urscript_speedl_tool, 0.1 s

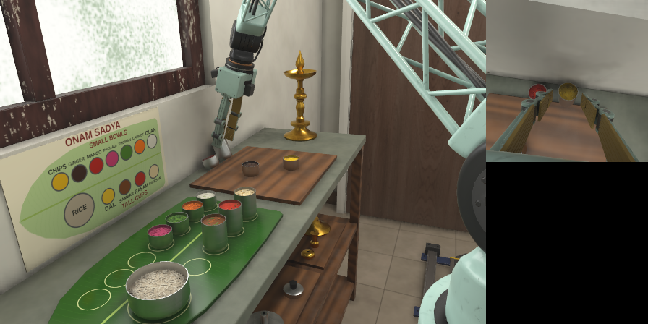R -85 370 1275, -27 95 14, 45 -1 89, 74. Base. Camera 456, -2 34 94, 100 5 0

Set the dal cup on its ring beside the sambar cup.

speedl(in_tool([0.004, 0.002, 0.076, 0.00, 0.00, 0.00]), a=5)
rq_move(162)
set_base([0.000, 0.000, 0.00])
